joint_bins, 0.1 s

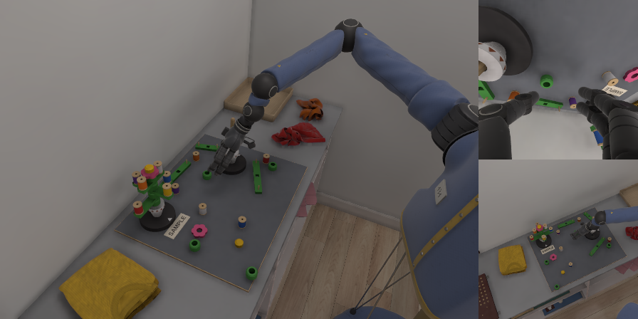R joints 107 59 -115 114 -52 -14 47, 819 -325 117, 48 15 -87, -10 99 12, 70, tips 0 -46 177, 15 46 178, -15 45 178. Torso joints 624. Base. Camera 594 652 987, 10 -75 -65, -98 -17 4

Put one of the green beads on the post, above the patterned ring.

125 127 128 122 132 129 123 117 128 128 128 128 128 128 128 128 128 128 128 128 128
